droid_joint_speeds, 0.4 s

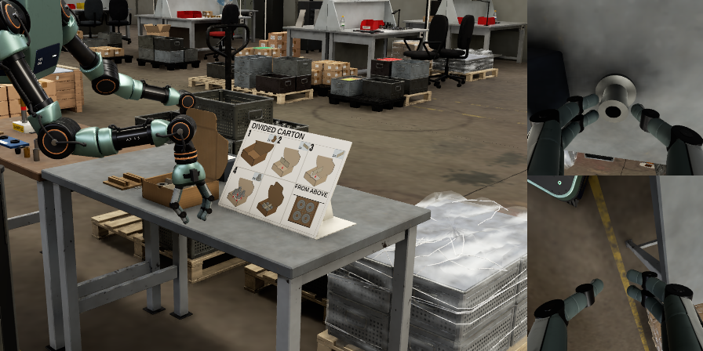R joints 22 0 79 -3 -94 -31, 561 -252 931, 12 -6 -99, 85 52 7, 29, tips 0 -24 145, 12 23 147, -12 23 147. L joints 21 38 46 35 -61 -67, 502 614 869, 21 13 -97, -74 67 -7, 41, tips 0 29 145, 12 -29 146, -12 -29 146. Torso joints 875. Base. Camera 732 -1999 1548, 1 96 -28, 100 0 1

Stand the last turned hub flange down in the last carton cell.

[0.00, 0.00, 0.00, 0.00, 0.00, 0.00, 0.76, 0.000, 0.000, 0.000, 0.000, 0.000, 0.000, 0.000, 0.000, 0.000, 0.01, -0.01, -0.03, -0.01, 0.01, -0.01, 0.70, 0.000, -0.016, 0.000, 0.000, 0.015, 0.000, 0.000, 0.014, 0.001, 0.000, 0.000, 0.000, 0.000]
